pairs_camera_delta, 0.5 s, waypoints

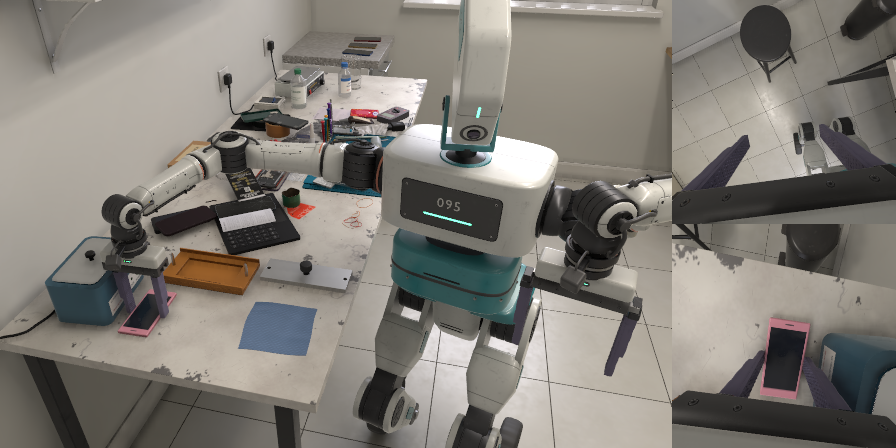R -428 192 1254, 1 84 54, -98 -11 18, 71. L 357 198 871, 1 84 54, -87 -26 41, 128. Base. Camera 854, -1 -84 -54

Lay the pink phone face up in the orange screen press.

R: position x=+9 y=-68 z=-29 rotation rx=+0.0 ry=+6.1 rz=+4.0 grip=-14 | base forward=+0 left=+0 turn_left=+0.0
